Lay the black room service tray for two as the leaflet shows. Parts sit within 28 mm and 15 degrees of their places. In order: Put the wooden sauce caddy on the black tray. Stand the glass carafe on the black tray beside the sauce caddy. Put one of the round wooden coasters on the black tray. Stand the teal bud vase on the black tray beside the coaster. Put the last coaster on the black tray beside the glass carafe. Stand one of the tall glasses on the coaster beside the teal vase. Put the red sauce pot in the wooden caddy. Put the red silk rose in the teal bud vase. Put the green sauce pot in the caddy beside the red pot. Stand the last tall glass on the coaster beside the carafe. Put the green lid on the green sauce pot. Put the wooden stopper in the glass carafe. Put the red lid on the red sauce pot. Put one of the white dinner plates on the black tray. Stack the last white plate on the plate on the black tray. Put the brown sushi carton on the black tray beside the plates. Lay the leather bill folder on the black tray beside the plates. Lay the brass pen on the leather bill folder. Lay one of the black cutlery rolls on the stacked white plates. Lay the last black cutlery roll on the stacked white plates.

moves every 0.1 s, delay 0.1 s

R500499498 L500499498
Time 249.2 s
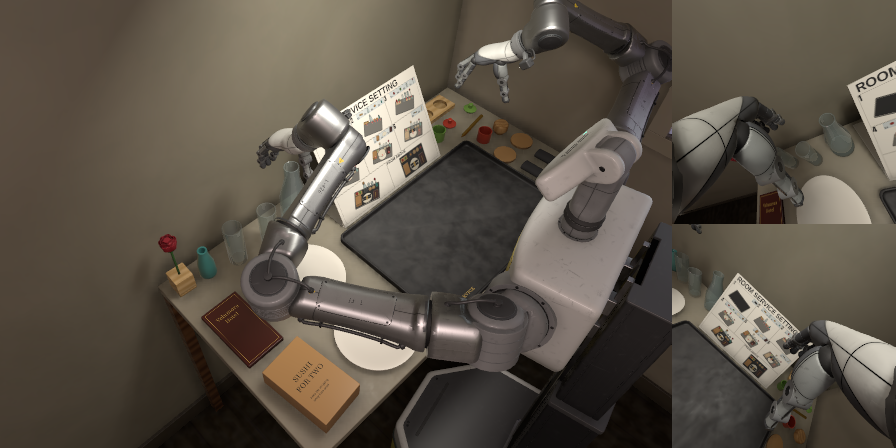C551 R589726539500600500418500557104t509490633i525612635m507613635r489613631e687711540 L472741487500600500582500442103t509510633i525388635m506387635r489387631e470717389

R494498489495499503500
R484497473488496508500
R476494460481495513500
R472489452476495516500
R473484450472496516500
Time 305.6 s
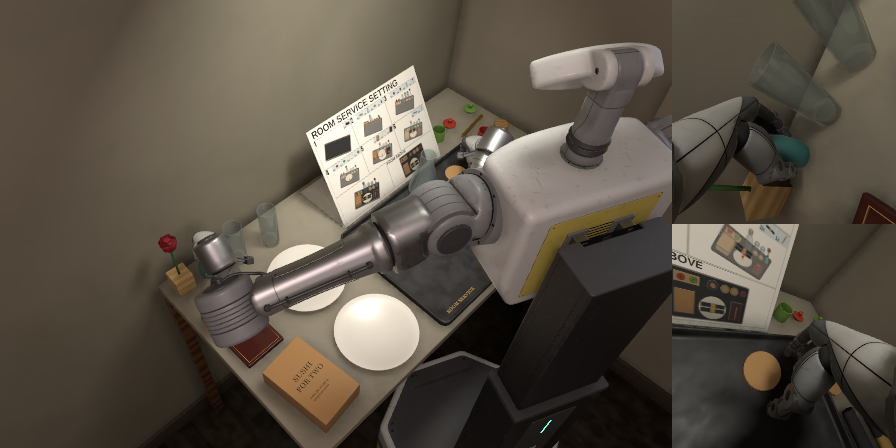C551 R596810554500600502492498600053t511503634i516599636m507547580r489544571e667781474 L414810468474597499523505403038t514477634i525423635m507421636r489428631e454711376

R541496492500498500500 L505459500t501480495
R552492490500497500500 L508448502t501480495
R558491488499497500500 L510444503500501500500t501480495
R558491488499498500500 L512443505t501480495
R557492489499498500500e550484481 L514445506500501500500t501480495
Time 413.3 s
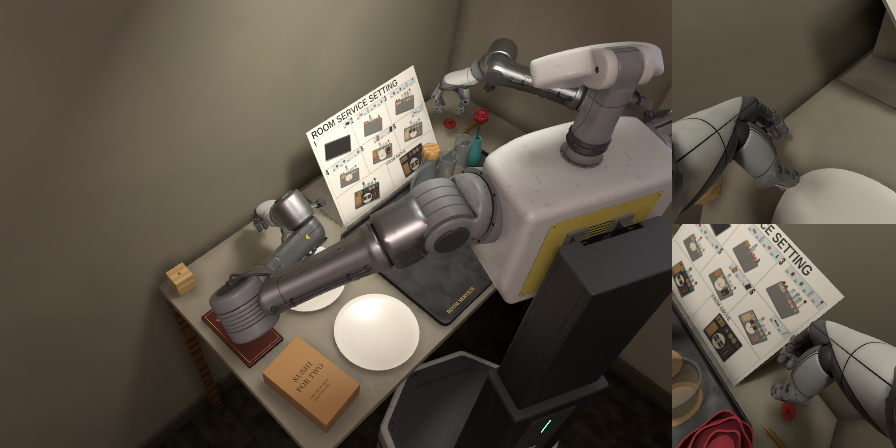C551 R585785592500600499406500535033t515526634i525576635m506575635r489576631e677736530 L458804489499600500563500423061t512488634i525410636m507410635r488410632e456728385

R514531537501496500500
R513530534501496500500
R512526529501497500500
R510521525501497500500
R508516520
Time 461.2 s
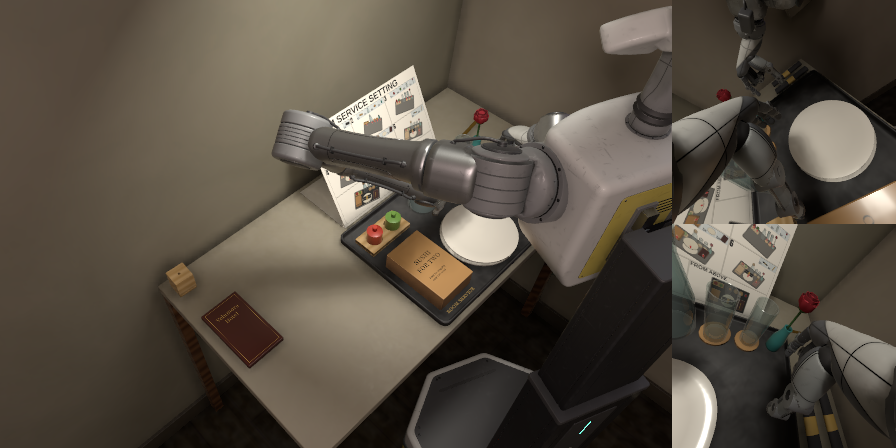C551 R621786539499600499469500595053t511503634i517599636m507547580r489544571e715748495 L578781499499600499427499432103t507521627i525376628m507376628r489375624e482692459

hold
hold
hold
Lt500501500
hold
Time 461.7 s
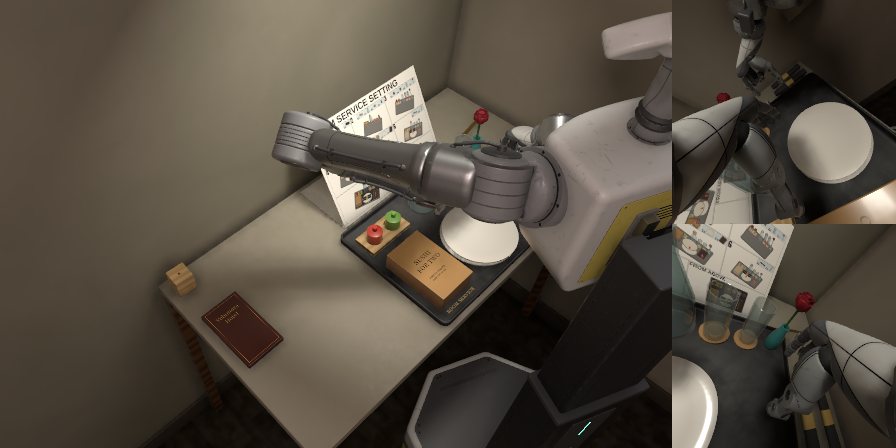C551 R620785536500600500469500595053t511503634i517599636m507547580r489544571e714748495 L577780497500600500427500432103t508521627i525376628m507376628r489375624e482692459

hold
hold
hold
hold
hold
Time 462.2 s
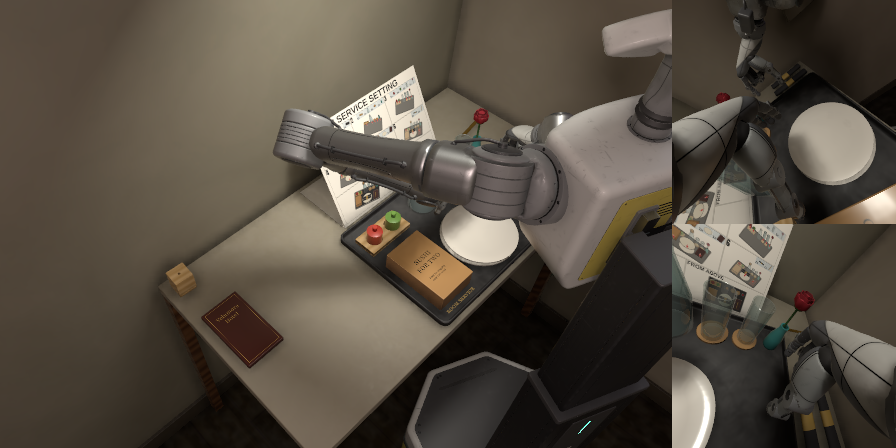C551 R620785536500600500469500595053t511503634i517599636m507547580r489544571e715748495 L577780497500600500427500432103t507522627i525376628m507376628r489375624e482692459

Le497513489
Le495528477
Le496536470
Le499539469
Le503540469
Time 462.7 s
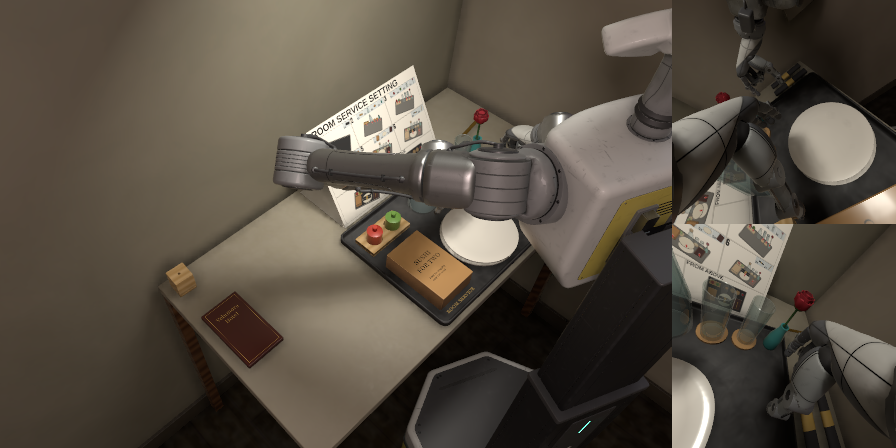C551 R620785536500600500469500595053t511503634i517599636m507547580r489544571e715748495 L577780497500600499427500432103t507522627i525376628m507376628r489375624e481705448

L501500499e506542469
Le510543468
L501500499e515545468
Le520545468
Le525546468
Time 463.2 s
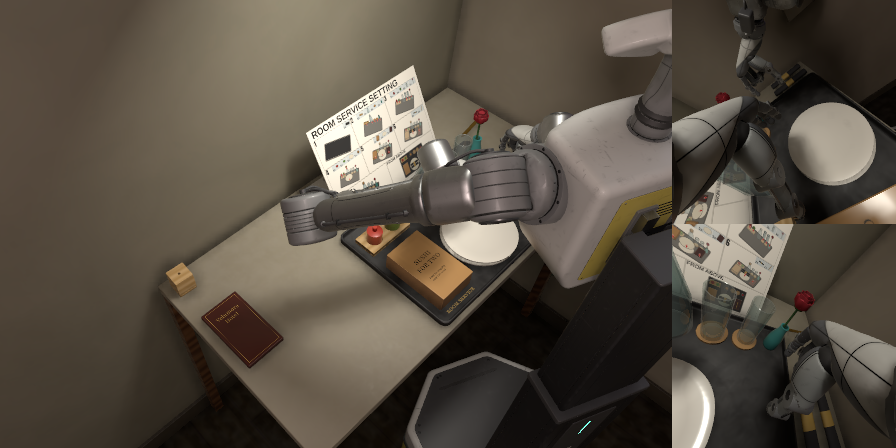C551 R620785537500600500469500595053t511503634i517599636m507547580r489544571e715748495 L577780497500600499427500432103t507522627i525376628m507376628r489375624e486728431

Le531547469
Le537547471
Le542546473
Le533531482
hold
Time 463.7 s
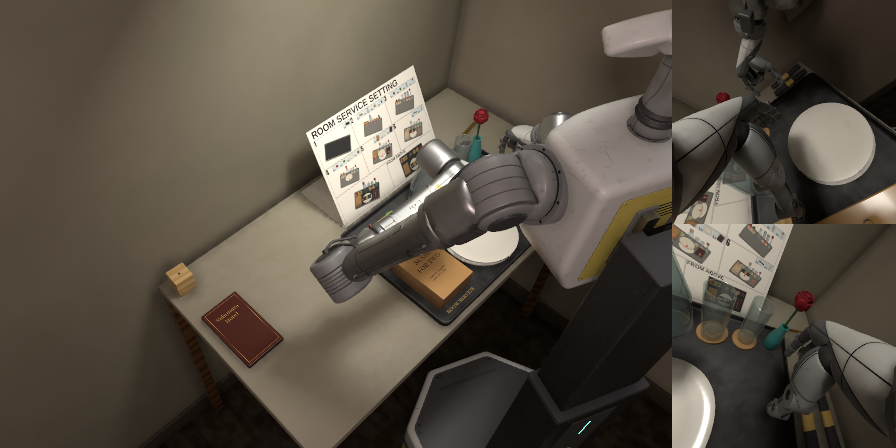C551 R620785536500600500469500595053t511503634i517599636m507547580r489544571e715748495 L577780497501600500427500432103t507522627i525376628m507376628r489375624e504750416

hold
hold
hold
R497486502 L487501492t500498501i500503502m500502502r500502502
R493472506 L473504484t500496501i500502501m500501500
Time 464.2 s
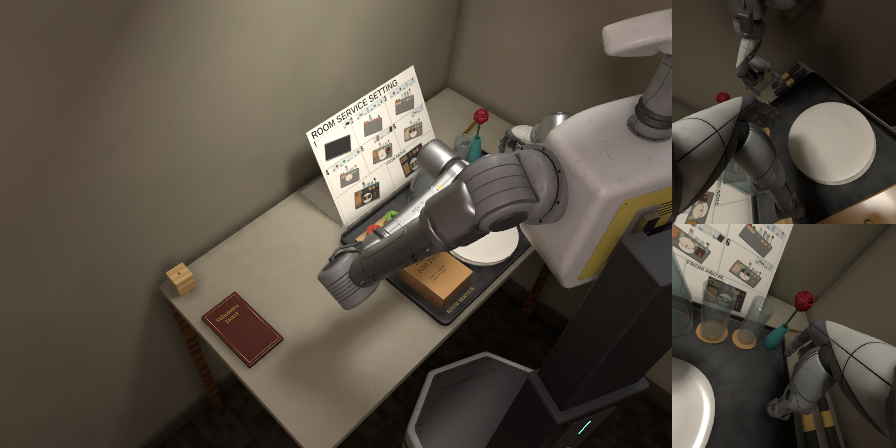C551 R620784537500600500469500595053t511503634i517599636m507547580r489544571e714748496 L576780497500600500427500431103t507521627i525376628m507376629r489376625e503749414

R487461510 L460507478t500499501m500501501r500501501
R483456514e477489530 L453509475t500498501i500502501m500502501r500501500
R480455516500499500500e474486534 L451509474t500500501i500500501m500501501
R479456519e471484533 L451509474t500499500
R476463523 L452508475e477462462
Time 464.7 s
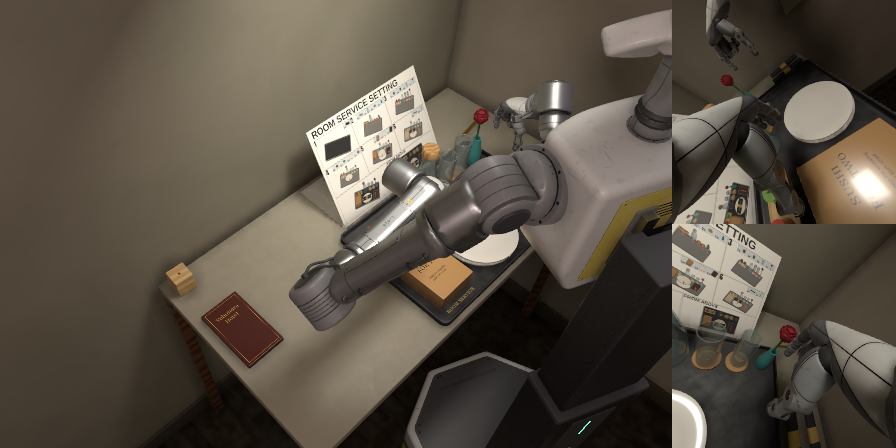C551 R611762545500600500468500595053t511503634i517599636m507547580r489544571e703742510 L552785484500600500427500432103t508519628i525378630m507378630r489378626e489734393

R472470527500499500500 L452509474500499500500
R468479531 L452509474
R465486533 L452509474
R465490534500499500500 L452509474500500500500
R466492533 L452509474
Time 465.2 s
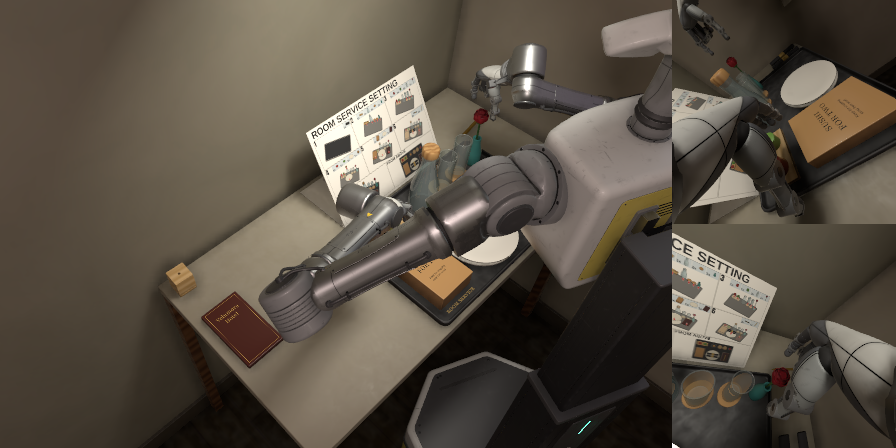C551 R594752561500600499467501594053t511503634i517599636m507547580r489544571e684734523 L527790471501600501428501431103t508519628i525378630m507378630r489378626e479711378

R469495531e471484515 L453508475
R473498527 L453508475
R479504522502499501500 L453508474e493467497
R485508516 L453508474
R493507508 L453508473500499500500
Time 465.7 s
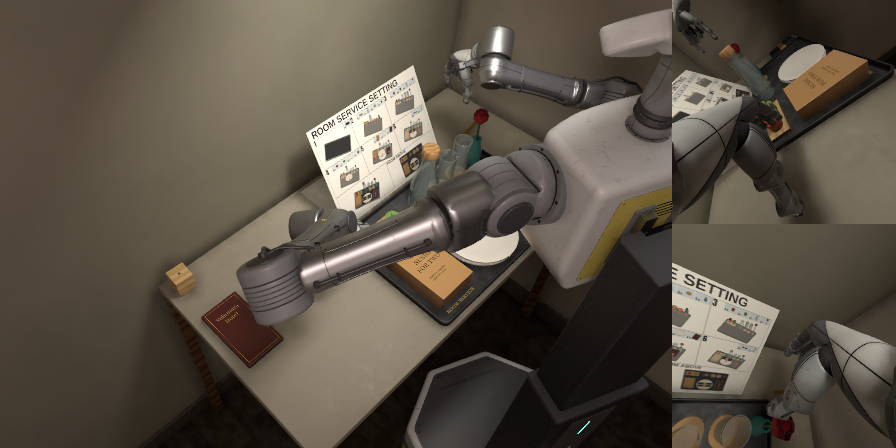C551 R580753575501600500466501594053t511503634i517599636m507547580r489544571e671728528 L501795458501600501428501431103t508519628i525378630m507378630r489378626e474690374

R499503502 L453508474
L454508474
L454508474
L453508474
L453509475
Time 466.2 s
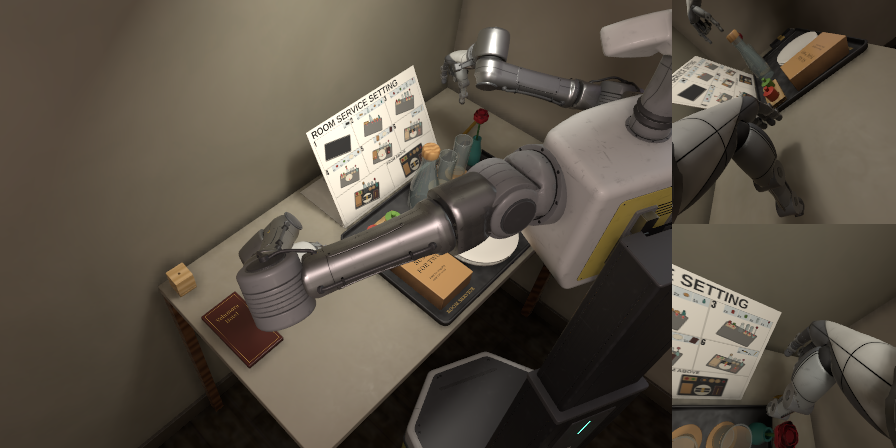C551 R579753575500600500466500594053t511503634i517599636m507547580r489544571e671729528 L475800445501600502428502430103t508519628i525378630m507378630r489378626e476690369

L452509475499500500500
L453509474e503519503
L455508475500500500500e501519508
L457507477
L462506480
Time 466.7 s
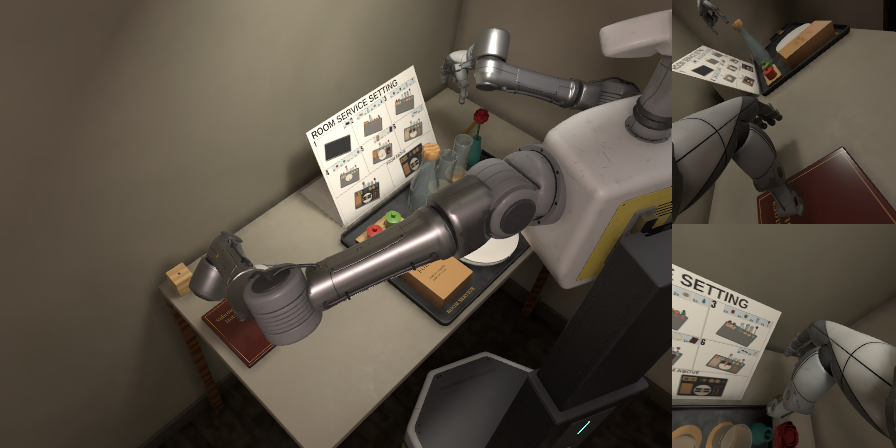C551 R579754575500600500466500594053t511503634i517599636m507547580r489544571e671729528 L451804433502600502428503430103t508519628i525378630m507378630r489378626e477699370

L468506483
L475505486
L481503489
L490501494
hold
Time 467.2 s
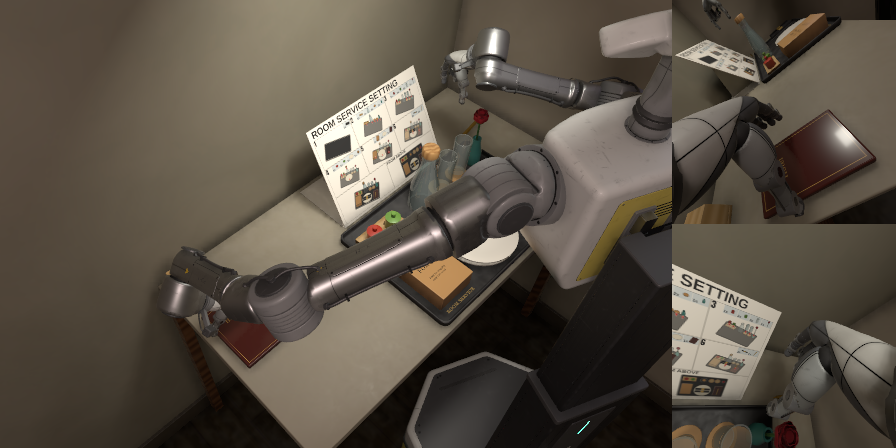C551 R579754575500600500466500594053t511503634i517599636m507547580r489544571e671729528 L438807426502600502428503430103t508519628i525378630m507378630r489378626e478707376

L501498499
hold
hold
L501499500
hold
hold
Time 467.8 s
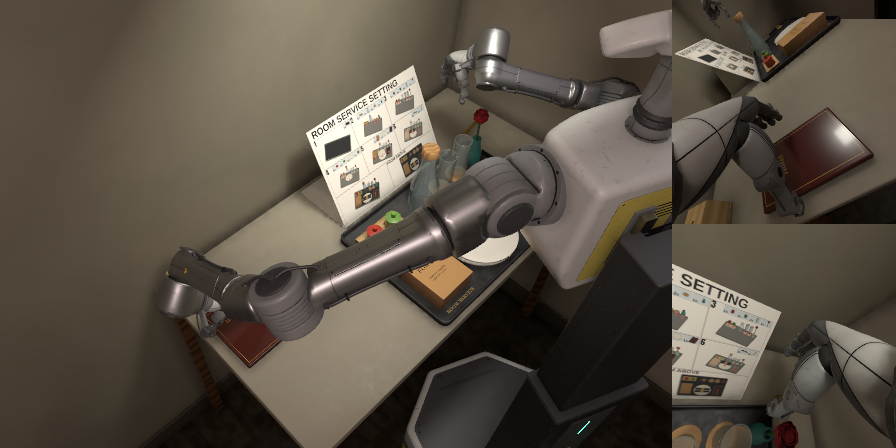C551 R579754575500600500466500594053t511503634i517599636m507547580r489544571e671729528 L438807426502600502428502430103t508519628i525378630m507378630r489378626e478707376

hold
hold
L502498500
L503497500
hold
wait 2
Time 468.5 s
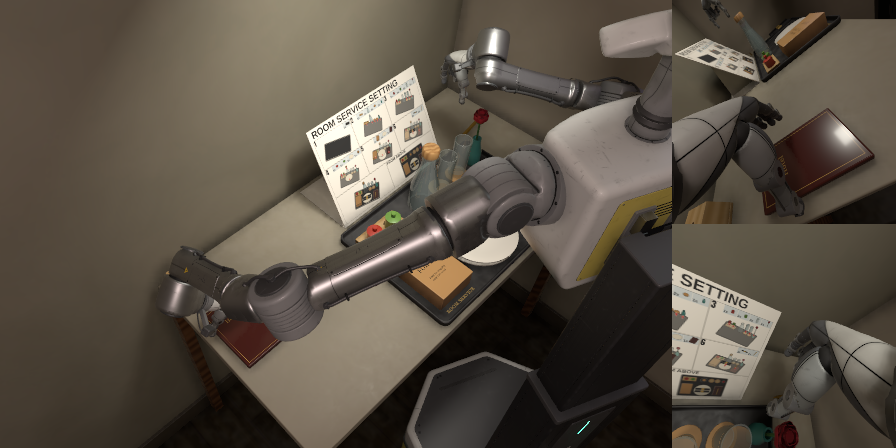C551 R579754575500600500466500594053t511503634i517599636m507547580r489544571e671729528 L438807426501600501428502430103t508519628i525378630m507378630r489378626e478706376

hold
Rt499497500i499504500
Rt499492500i500509500
Rt498489500i500511499
Rt498490499i500508499
Ri500504499
hold
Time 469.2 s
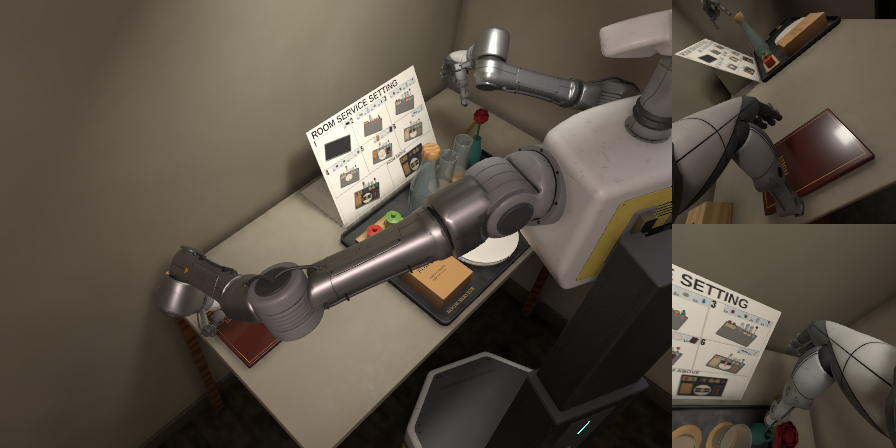C551 R579754575500600500466500594073t509490633i516612634m507547580r489544571e671729528 L438807426501600501428502430103t508519628i525378630m507378630r489378626e478706376

hold
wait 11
L501508499t500497502i500506503m500503502r500503502
L501516500500499500500t500496503i500508504m500505503r500504503
L501519500t500495503i500508504m500505503r500504503
L501517499500500500500t501495503i500506503m500505503r500505503
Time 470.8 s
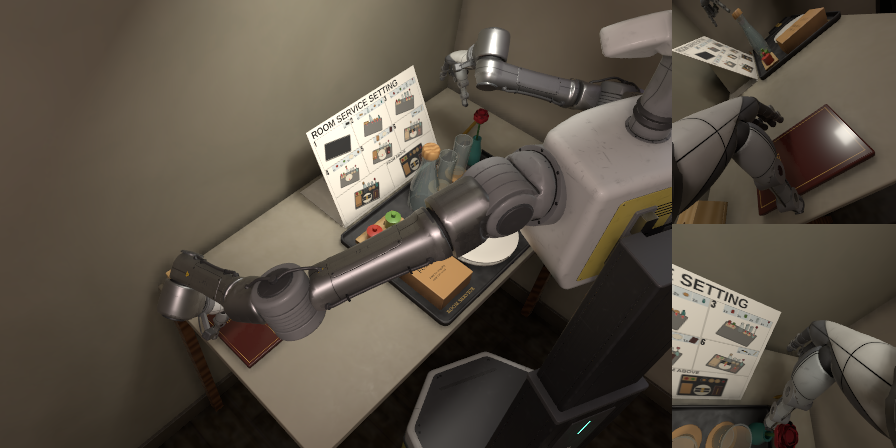C551 R579754575500600500466500594073t509490633i516612634m507547580r489544571e671729528 L438812426502600502429502430103t508515630i525385634m507383633r489381629e479711379

L501514499t501495503i500505502m500505503r500506503
L501510500i500505501m500505502r500506502
L501504499t500498501i499500500m500506501r500506501
Lm500505500r500505500
L502500499t500496502i500499500m500499500r500501500
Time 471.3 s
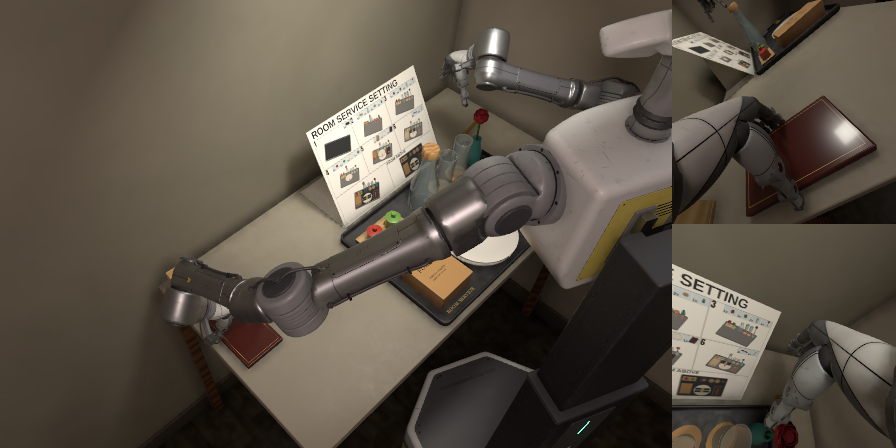C551 R579754575500600500466500594073t509490633i516612634m507547580r489544571e671729528 L438817426502600502429502430103t508514632i524387635m507389635r489389631e479716382

Lt500485504i500506502m500501500r500502500
Lt501473505i500513503m500505501r500503501
Lt501465505i500517504m500509501r500505501
Lt500467505r500506501
Lt500468505i499517504m500510501
Lt500468505
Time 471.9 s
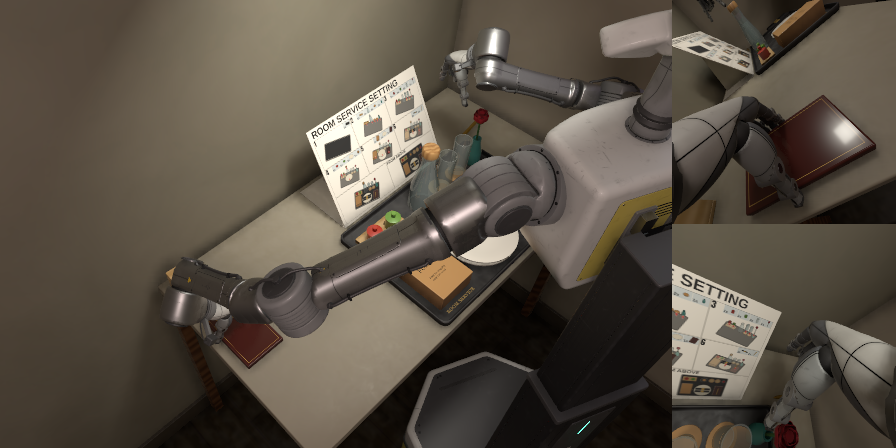C551 R579754575500600500466500594073t509490633i516612634m507547580r489544571e671729528 L438817426502600501429502430103t509511633i525388635m507389636r489389631e479715382

Lt500467505
Rt500503501i500496501 Lt500467505
R505507504500498500500t501506501i500492501 L501492499t500467505e497494501
R512517512500495500500t501509501i500490501 L502481499t500467505e495484493
R519528519500492500500t502510500i500490500 L516480503t500468505r500507501
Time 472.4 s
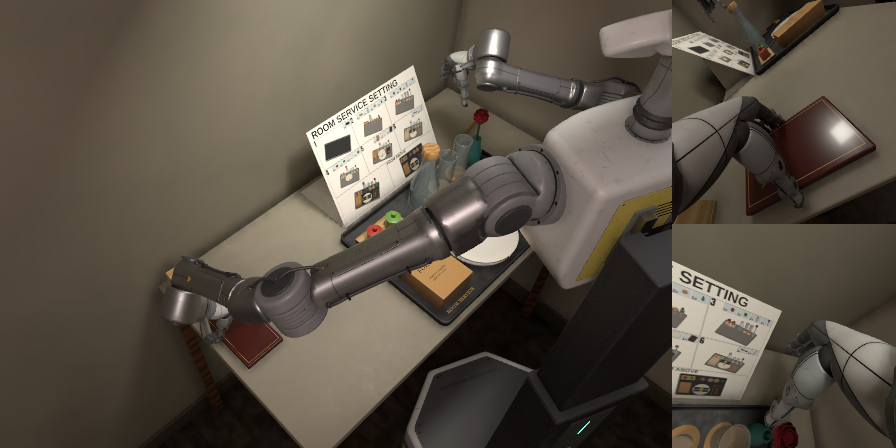C551 R581757578501600500463500593063t510496634i516604636m507547580r489544571e673729528 L437814426502600501429502430103t509511633i525388635m507389636r489389631e478712380

R524534523500489501500t502509500i500490499 L537488507t500468505
R527538526500488501500t502509499i500490496 L551493510t499468505
R527538527500488501500t502509495i500490492 L556491512t499468505e501477478
R525539527500488501500t502510492i500490490 L556489513t499468505e499475484
R524539527500488501500t502510490i500490492 L556489514t499468505e498477489
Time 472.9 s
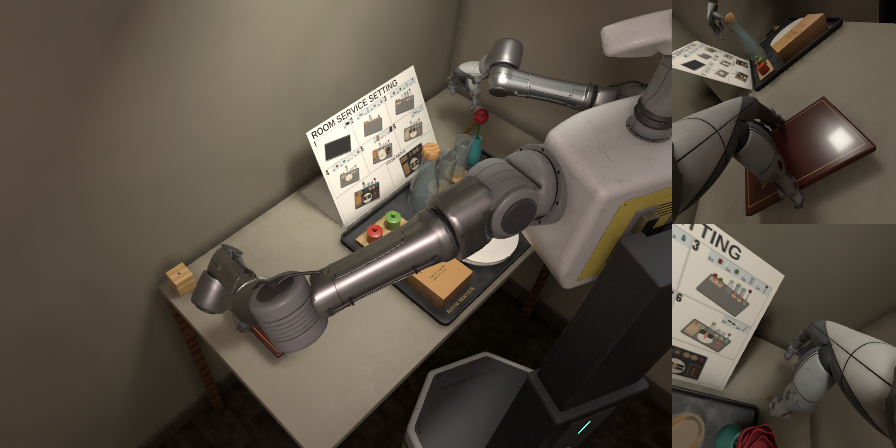C551 R593776591500600500444501583038t513512630i516586628m507547580r489544571e685730526 L461809432501600501429501430103t509511632i525388635m507389636r489389631e479699367

R525539527501488500500t502510492i500490496 L555489515t499468505e497480495
R525539527501488500500t502510496i501490499 L555488516t499468504
R524538525501489501500t502508499i501495500 L555488517t499468504
R523536524500490501500t501505500i501495500 L554489517t499468504
R520532521500491501500t501503500i501496500 L553488518t499468504
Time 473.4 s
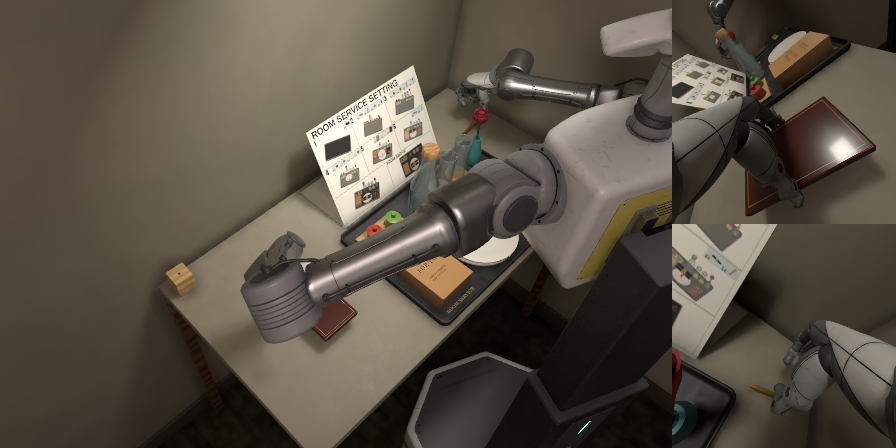C551 R605797604501600499429501570019t515525623i518574624m507547580r489544571e685728528 L489804440501600501429502430103t509511633i525388635m507389636r489389631e477689367

R516528518501493501500t500503500i500496500 L553489519t499468504r500507502
R513524512501494500500t501504500i500498500 L553489520t499468504
R510518509501496500500t500501499i500498499 L554488521t499468504i500517503
R507510505501497500500t500506498i501494497m500500498r500500499 L554489522t499468504r500506501
Rt501502500i499500500m499500500r500500501 L554490522t499468504
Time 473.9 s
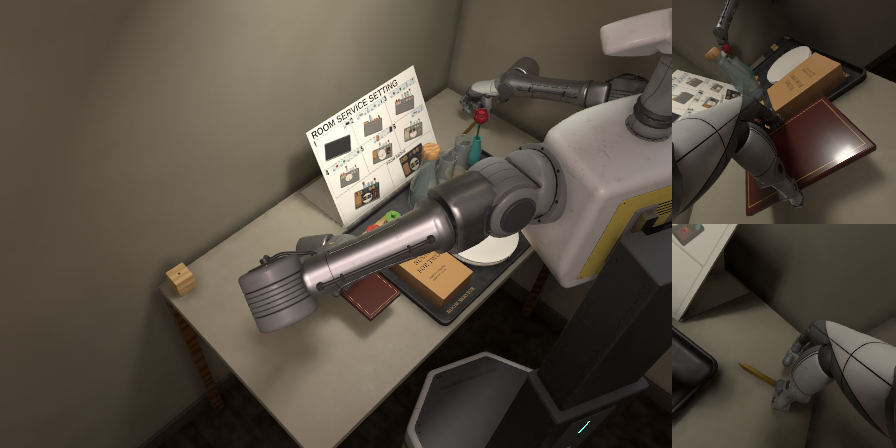C551 R611809611500600500422500562012t516529622i518569623m507547580r489544571e678726529 L516799451502600501429502430103t509511633i525389635m507389636r489389631e477695368

R502499500500500500500i499502501m500500501r500500501 L552492523t498468504
Rm500500501r500500501 L551494525t498468504
Ri500501500 L550496527t498468504
L550497527t498468504
L551498527501501500500t498469504e528557522
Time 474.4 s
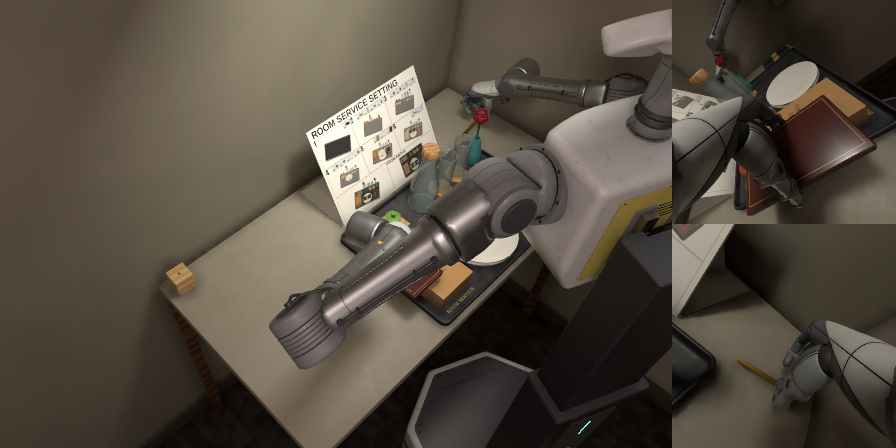C551 R611809612500600500422500562012t516531622i518570623m507547580r489544572e678726529 L542797464502600501429502430103t509511633i525389635m507389636r489389631e488723370

L551498528t498469504e530555528
L550497529t498469504e531550533
L548498529t498469504
L548499530t498469504
L548500531t498469504
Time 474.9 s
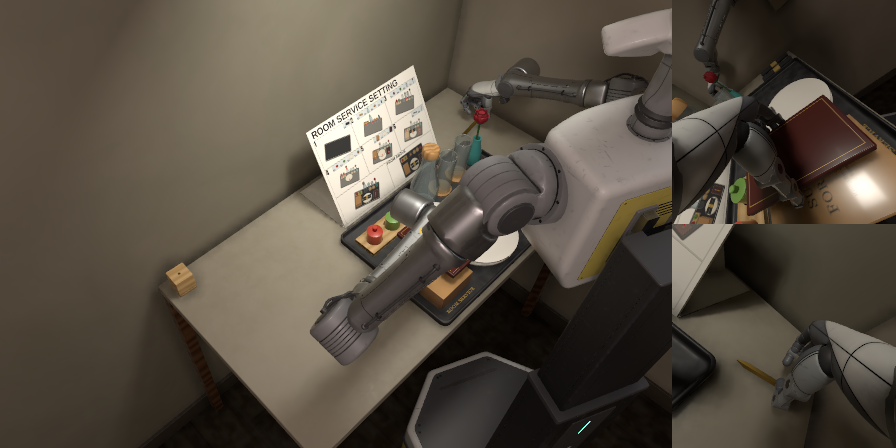C551 R611809612500600500422500562012t516531622i518570623m507547580r489544572e678726529 L567796480501600502428502430103t509511633i525389635m507389636r489389631e505749387

L547500532t498469504m499509500
L546502533t498469504
L545504533t498469504
L544505533t498469504m499509501r500507501
L544505534t498469504
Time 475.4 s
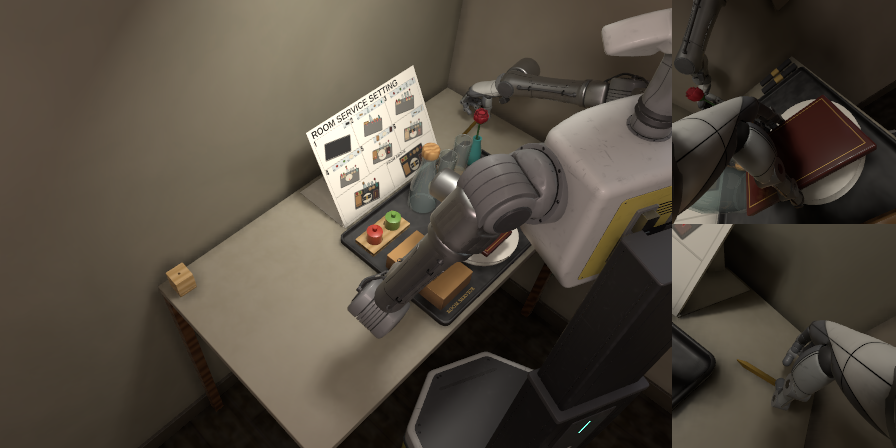C551 R611809612500600500422500562012t516531622i518570623m507547580r489544572e678726529 L591798497501600501428502430103t509511633i525389635m507389635r489389631e524762409

L543505535t498469504
L542506536t498469504
L541506536t498469504
L541506536t498469504e528497545
L540506537t498469504e524492548
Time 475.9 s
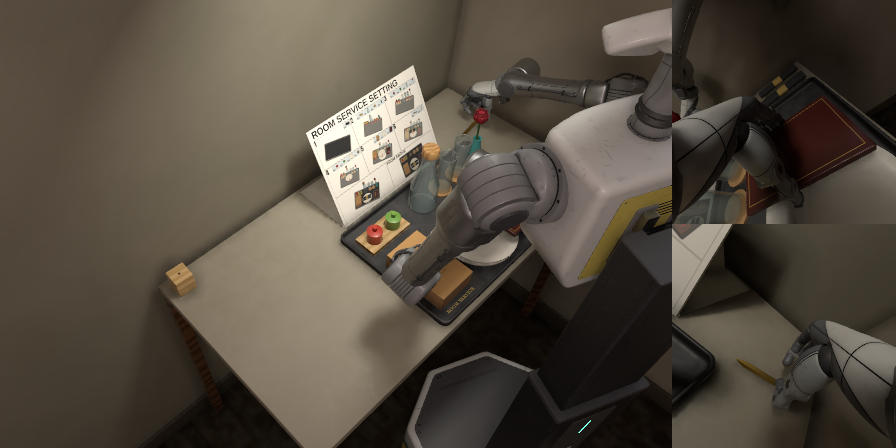C551 R611809612500600500422500562012t516531622i518570623m507547580r489544572e678726529 L614802517501600501428502430103t509511633i525389635m507389635r489389631e542765431

L537507536t498469504
L533508534t498469504
L523514524501500499500t498469504
L512520513t498469504
L503522504t498469504r500507502
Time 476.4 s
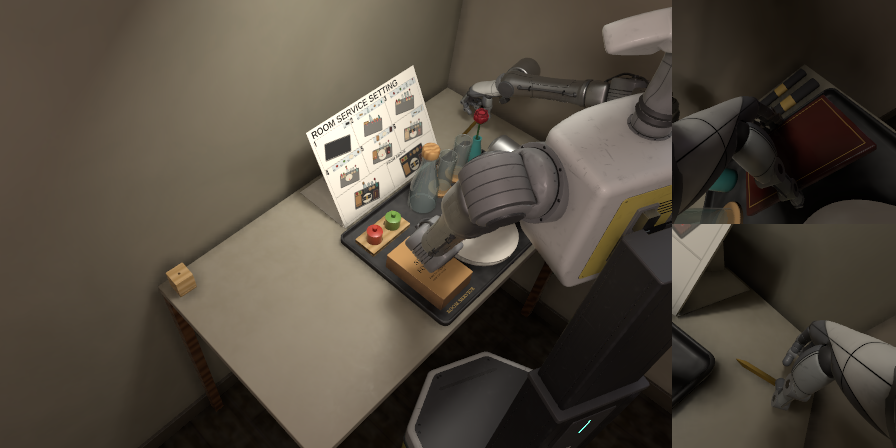C551 R611809612500600500422500562012t516531622i518570623m507547580r489544572e678726529 L629809532501600501428502431103t509511633i525389635m507389635r489389631e555762446

L499519500t498470504
L498512498t498470504
L499505498t498470504r500506501
Lt498470504
L499499499t498470504
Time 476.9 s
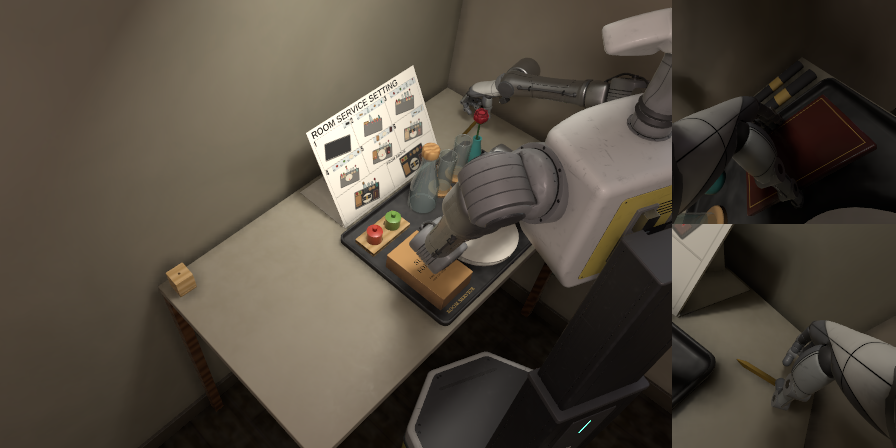C551 R611809612500600500422500562012t516531622i518570623m507547580r489544572e678726529 L629815532502600502428503431103t509511633i525389635m507389635r489389631e556762445

Lt497470504
Lt497470504
R499498497 Lt497470504
R498498496 L498499498t497470504
L497499498t497470504
Lt497470504
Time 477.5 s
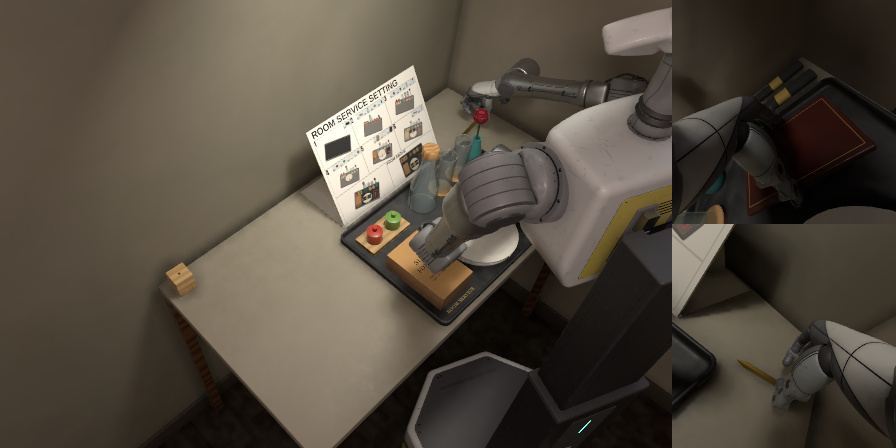C551 R611809611500600500422500562012t516531622i518570623m507547580r489544572e678727529 L629815532502600502428503431103t509511633i525389635m507389635r489389631e555762445

Lt497470504
Lt497470504
Lt497470504
R499498498e494504498 Lt497470504
Re490511493 Lt497470504
Re487516489 Lt497470504
Re484516488 Lt497470504
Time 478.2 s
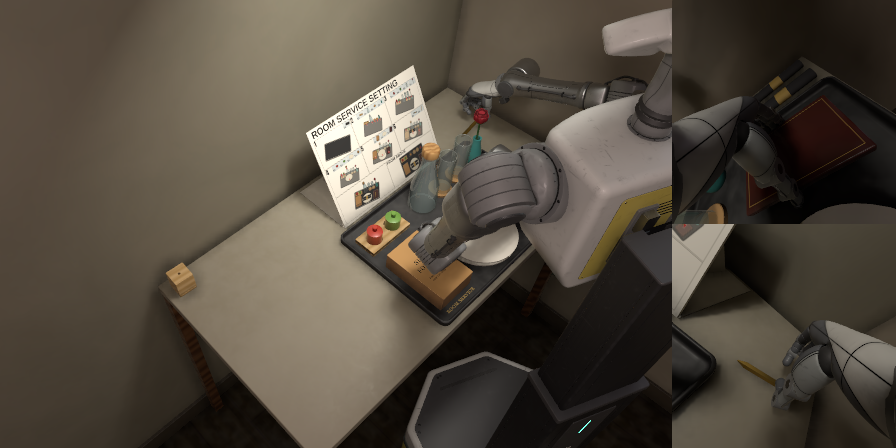C551 R611809612500600500422500562012t516531622i518570623m507547580r489544572e676731527 L628815532502600502428503431103t509511633i525389635m507389635r489389631e555762445

R500498498e482515488 Lt497470504
Re480513489 Lt497470504
Re478511490 Lt497470504
Re477508491 Lt497470504
Re476506492 Lt497470504m500510501
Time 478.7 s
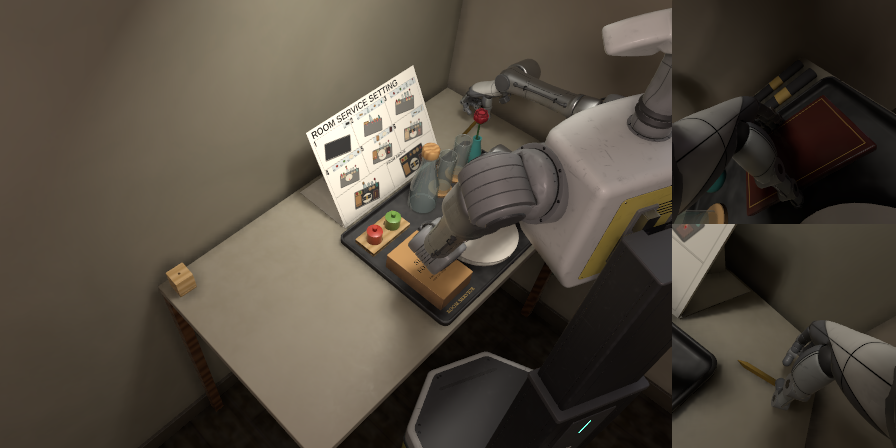C551 R611808611499600500422500562012t516531622i518570623m507547580r489544572e668738520 L628815532502600502428503431103t509511633i525389635m507389635r489389631e555762445

Lt497470504
Lt497470504
Lt497470504
L500499499t497470504r500507502
Lt497471504
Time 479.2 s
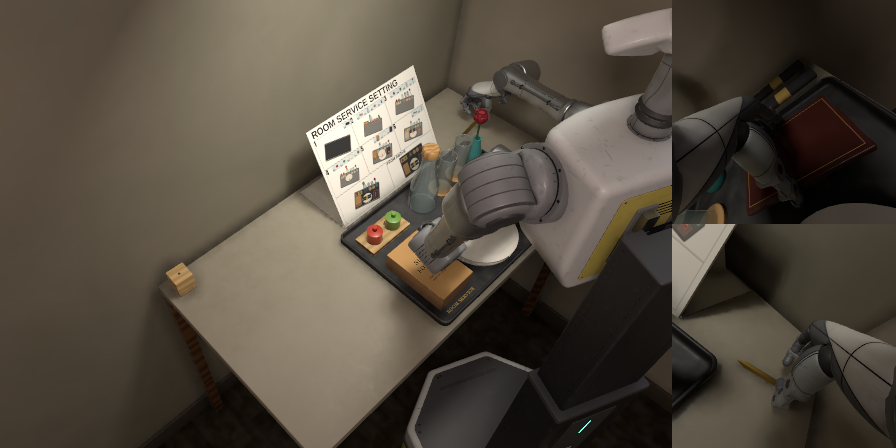C551 R611809611500600500422500562012t516531622i518570623m507547580r489544572e665739519 L628815532502600502428503431103t509511633i525389635m507389636r489389632e555762445

R500499498 Lt497471504
R500507499 Lt497471504r499506501
R500516500 Lt497470504m499509501r499505501
R500519500 Lt497470504
R500518499 Lt497470504
R499515498 Lt497471504
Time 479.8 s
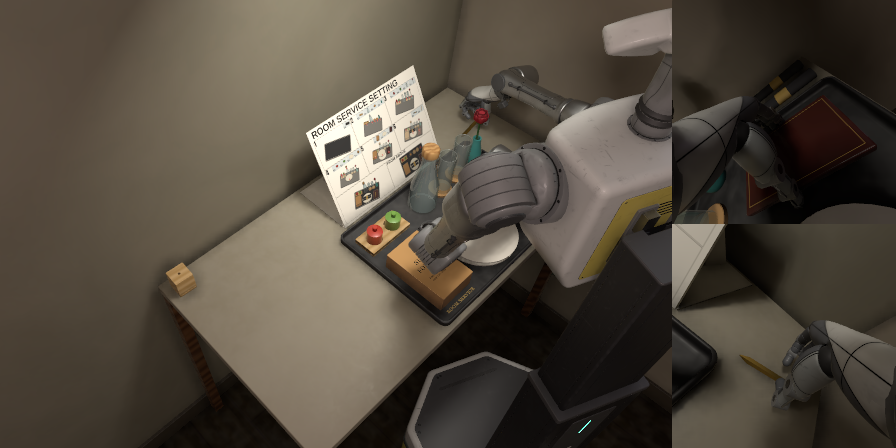C551 R611815612500600500422500562012t516531622i518570623m507547580r489544572e660736521 L628815532502600502428503431103t509512633i525389635m507389636r489389632e555762445

R499511497 Lt497471504
R500504497 Lt497471504
Lt497471504
Lt497471504r500506501
Lt497471504
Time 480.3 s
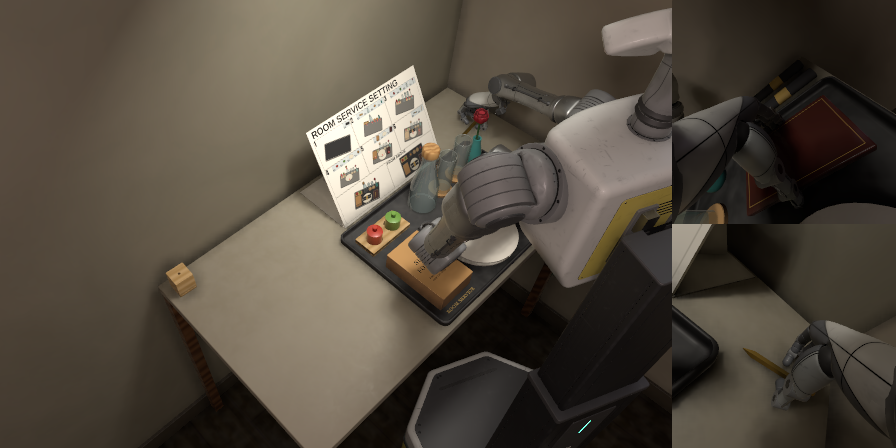C551 R611820612500600500422500562011t516531622i518570623m507547580r489544572e657733522 L628815532502600502428503431103t509512632i525389635m507389636r489389632e555762445

Rt500501500 Lt497477504i499512503m500507501r500504501
R500499497t501505500i500496501 L499500499t499491502i500505501m500503500r500502500
L500501499t500501500i500499500m500499500r500499500
Rt501505500 L500501499
R501500496t501505500i501495500 L500500499i500499500m500499500r500499500
Rt501505500 L499489499t500499500m500498499r500499500
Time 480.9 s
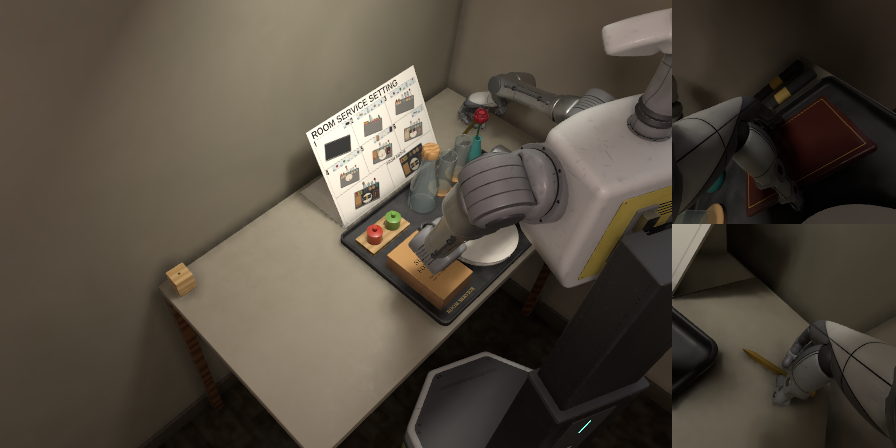C551 R611819612500600500422500562004t517536622i518567624m507547580r489544572e656733523 L628815532502600502428503431103t508514632i525387635m507389636r489388631e555762445

Rt501505500i501495500 L499477499t500501499i500498499m500497498r500497499
Rt500500501i500496501 L493473498t500505497i500494497m500493496r500493497
Rt500502499i500498499r500500499 L487477496i500493496r500493496
Rt500505498i500497498m500500497r500500497 L489486497t500502498i500496497
hold
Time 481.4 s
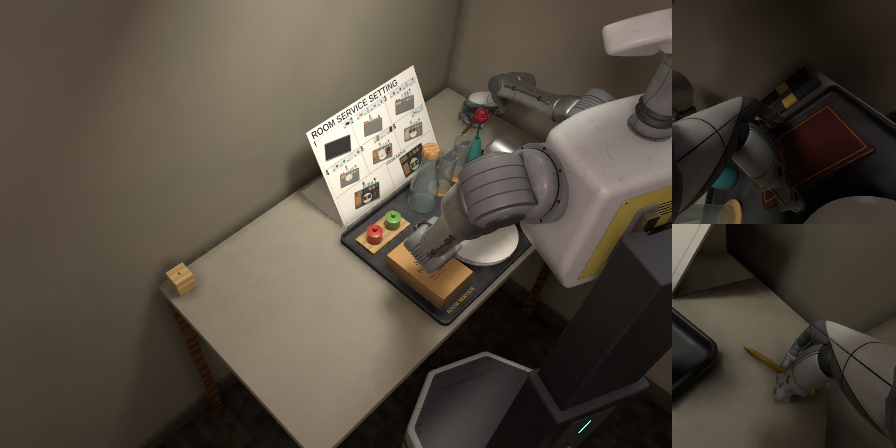C551 R611820612500600500422500562000t518539622i519563623m507547580r489544571e656733523 L625805531502600502428503431103t508518629i525382632m507381632r489381628e551762445

Rt500506499i500496499m500500496r500500497 L499499499499500501500t500499500
Rt500505499m500500497r500500497
Rm500500497r500500497 L500499499500500500500
Rm500500497r500500497
hold
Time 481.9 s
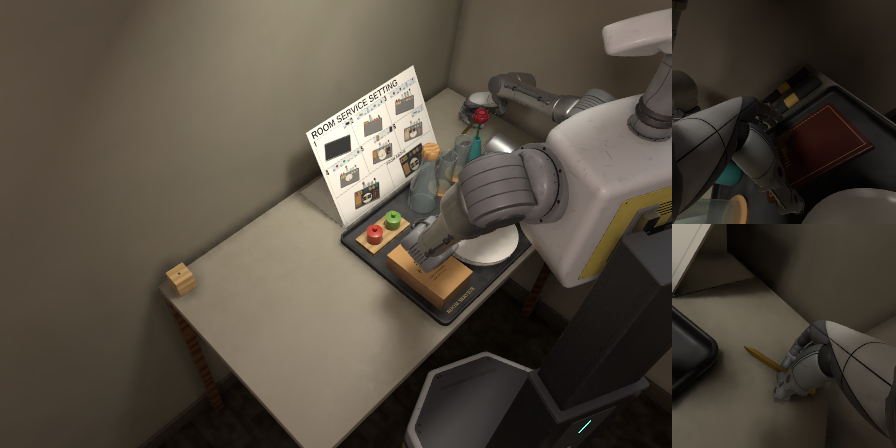C551 R611820612500600500422500562000t518540622i519563623m507547574r489544566e656733523 L625805531502600502428502431103t508517629i525381631m507381631r489380627e551762446

Rt500505498m500500497r500501497
hold
hold
Rt500504499m500501498r500501499 L500500499
hold
hold
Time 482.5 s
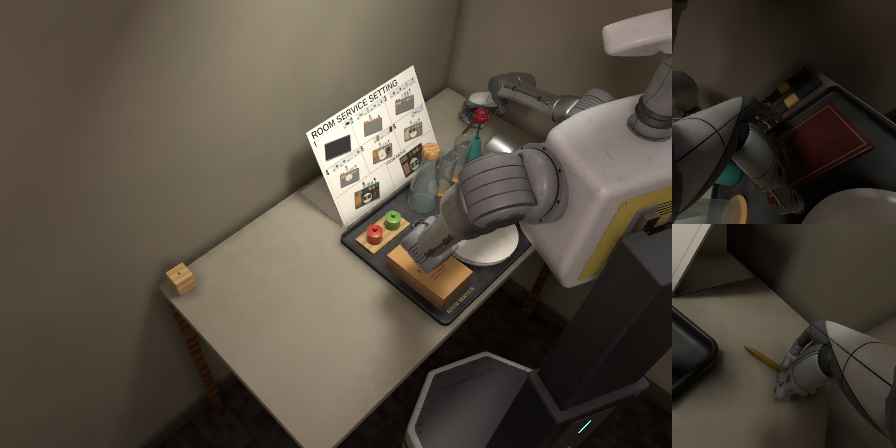C551 R611820612500600500422500562000t518540622i519563623m507548570r489545563e656733523 L625805531502600502428502431103t508517629i525381631m507381631r489380627e551762446

hold
R501495496 L493491498
R501490496 L485482496
R500483496t500504498i501495498 L474471494e469492505
R500475497t500505498 L467462492e457485509
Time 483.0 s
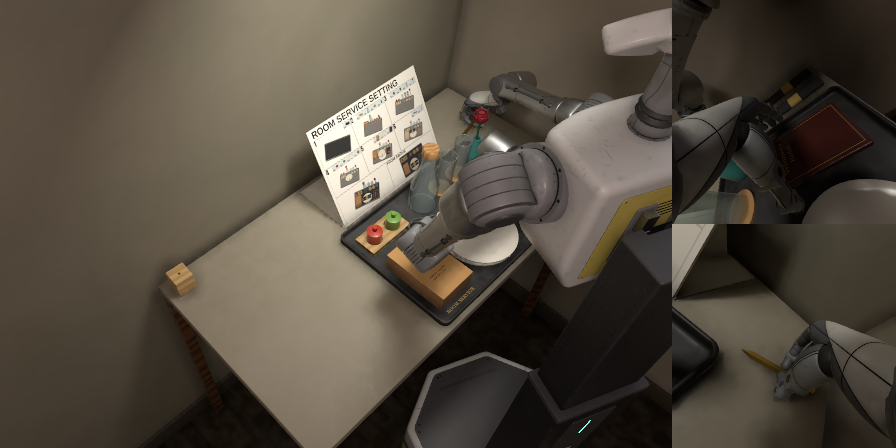C551 R611817612500600500422500562000t518541622i519562623m507548569r489545562e660736520 L619799530502600502428502431103t508517629i525381631m507381631r489380627e544761446

R500465495501498500500 L463458491499500501500e457484508
R501457491500496500500 L462457491e463485505
R504450485500494500500e522509494 L463457492499499500500e466486503
R505447481500492500500 L463457492499499500500
R505446479500490500500 L463457491
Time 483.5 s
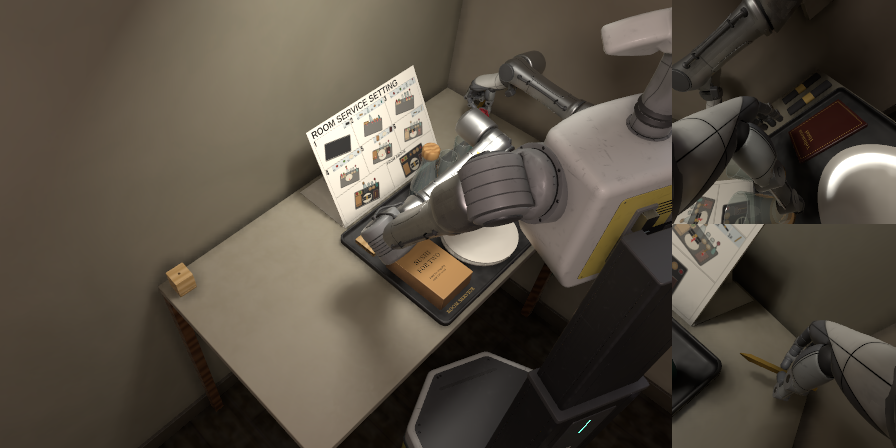C551 R612795607500600501417500556000t518541622i519562623m507548569r489545562e673743516 L600777526501600501429502430103t508517629i525381631m507381631r489380627e525753447

R504446478499490500500t500505498 L463457491499500501500
R505447478498490500500t500505498 L463458492
R505447478498489500500t500505498 L463458492
R506449475499487500500t500505498 L466461493e477483502
R507454470499486500500t500505498 L470465493e484488501
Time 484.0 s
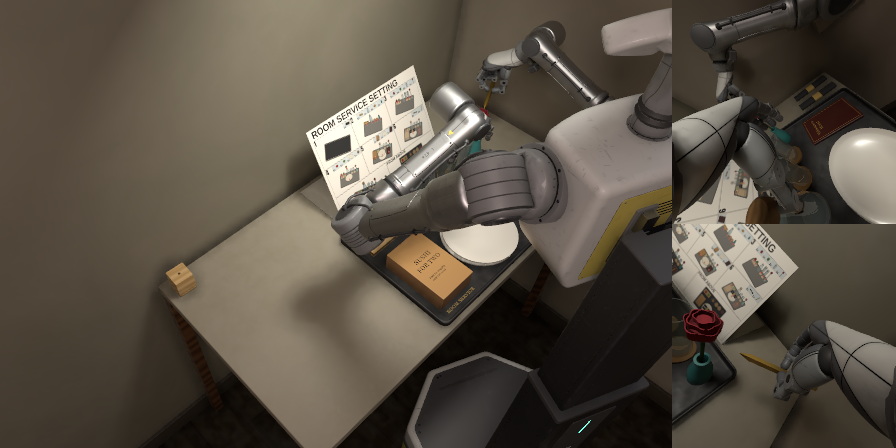C551 R615768596500600501408500539000t518541622i519562623m507548569r489545562e684741517 L581756522501600501429501430103t508517629i525381631m507381631r489380627e509744447

R509468465499483500500t500505498 L476470494499499501500e487488502
R510483461499481500500t500505498 L481476495e487487503
R511496459498480500500t500505498 L489486497
R510503459498480500500t500505498
R510509459498480500500t500505498
